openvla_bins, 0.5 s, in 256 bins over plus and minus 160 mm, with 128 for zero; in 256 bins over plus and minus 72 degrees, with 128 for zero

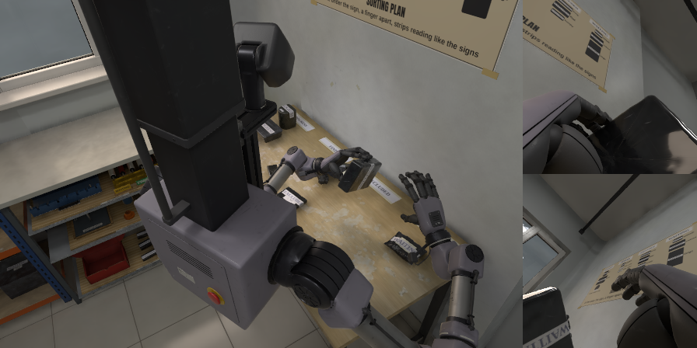R 417 66 1075, -24 -41 88, -14 -88 -45, 96, tips 15 -23 117, 27 116 118, 5 117 119, -17 117 115, -42 112 96. L 318 -9 1210, 66 51 -54, -35 86 37, 96, tips 15 15 122, 26 -103 125, 5 -101 126, -16 -102 122, -38 -95 107. Base. Camera 1075, -9 -75 -66

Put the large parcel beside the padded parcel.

123 124 136 132 125 124 255 128 128 128 128 128 128 128 128 128 128 128 128 128 128 128 103 117 141 160 134 86 230 128 128 128 128 128 128 128 128 128 128 128 128 128 128 128 128 128 128
